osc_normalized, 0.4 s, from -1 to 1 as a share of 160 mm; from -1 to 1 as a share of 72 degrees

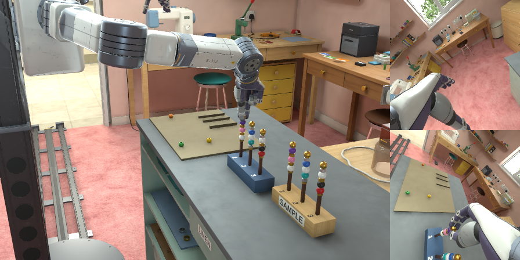R 520 -415 173, 1 0 -100, 57 82 1, 7, tips 15 37 124, 24 58 126, 5 60 125, -9 41 58, -21 40 53. L 500 375 385, 0 0 -100, -96 -29 0, 96, tips 15 12 123, 21 -106 124, 4 -106 125, -13 -107 122, -28 -104 102. Base. Camera -22 -1452 591, 33 87 -37, 93 -36 0

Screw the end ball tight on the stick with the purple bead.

[-0.008, 0.010, -0.002, -0.001, 0.002, -0.304, 1.00, 0.000, 0.000, 0.000, 0.000, 0.000, 0.000, 0.000, 0.000, 0.000, -0.002, 0.007, -0.006, -0.002, 0.006, -0.005, 0.000, 0.000, 0.000, 0.000, 0.000, 0.000, -1.00, 0.000, 0.000, 0.000, 0.000, 0.000, 0.000, 0.000, 0.000, 0.000, 0.000, 0.000, 0.000, 0.000, 0.000, 0.000, 0.000, 0.000, 0.000]
